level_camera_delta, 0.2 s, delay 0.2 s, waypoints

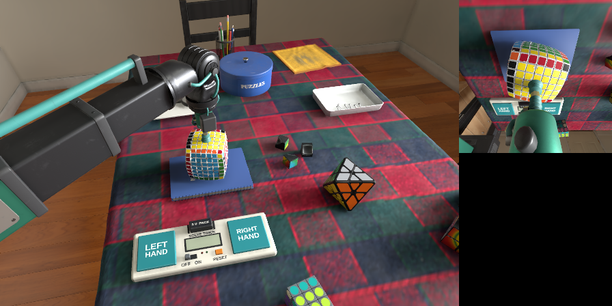R -70 461 542, 0 100 0, 92 0 39, 0. Camera 1336, -2 68 73, 100 3 0

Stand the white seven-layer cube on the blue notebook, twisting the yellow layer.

R501515500501500499500
